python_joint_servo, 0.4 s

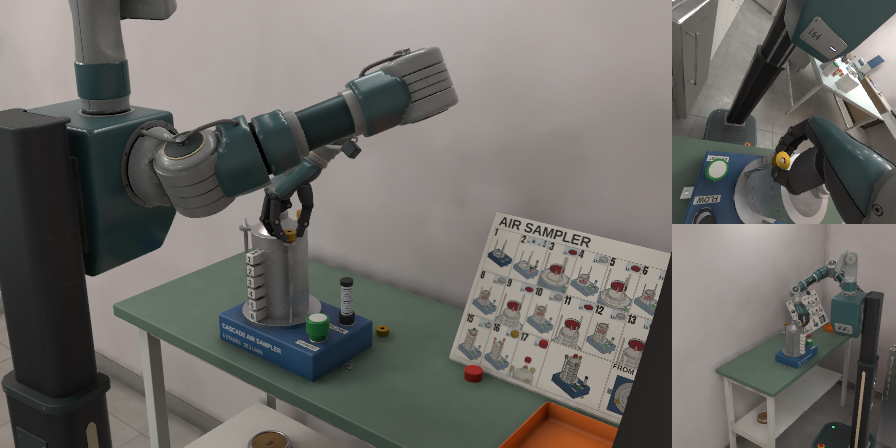R joints 116 42 -125 111 -38 71 78, 373 -95 259, 1 0 -100, -85 52 -1, 19, tips 16 29 124, 24 62 125, 6 65 125, -10 43 56, -22 42 51. Torso joints 724. Base. Camera -692 -896 772, 78 51 -35, 55 -84 -1
arm.servo_j([2.032, 0.735, -2.186, 1.937, -0.666, 1.248, 1.362])
arm.gripper.move(0.019)
arm.move_thumb(0.016, 0.029, 0.124)
arm.move_index(0.024, 0.062, 0.125)
arm.move_middle(0.006, 0.065, 0.125)
arm.move_ring(-0.010, 0.043, 0.056)
arm.move_little(-0.022, 0.042, 0.051)
torso.move(0.724)
base.move(0.000, 0.000, 0.000)

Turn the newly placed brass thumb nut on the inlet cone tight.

arm.servo_j([2.090, 1.005, -2.211, 2.169, -0.902, 0.824, 2.148])
arm.gripper.move(0.004)
arm.move_thumb(0.015, 0.049, 0.117)
arm.move_index(0.022, 0.056, 0.123)
arm.move_middle(0.006, 0.055, 0.121)
arm.move_ring(-0.010, 0.044, 0.055)
arm.move_little(-0.021, 0.041, 0.051)
torso.move(0.723)
